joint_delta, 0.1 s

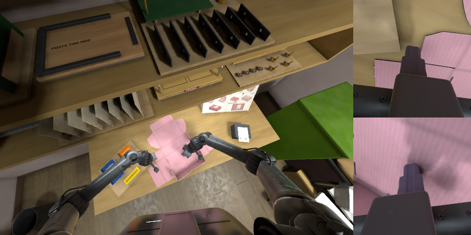R joints 25 26 -74 72 -51 -18 58, 275 -64 17, -21 38 -90, 75 -52 -40, 0. L joints 6 35 -55 92 -48 -56 129, 256 177 36, 0 0 -100, 46 -89 0, 0. Torso joints 746. Base. Head -5 69. Camera 216 -5 973, 36 -3 -93, -9 -100 0

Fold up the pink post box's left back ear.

R496496496489515498491501 L498501500502504499501501 T499
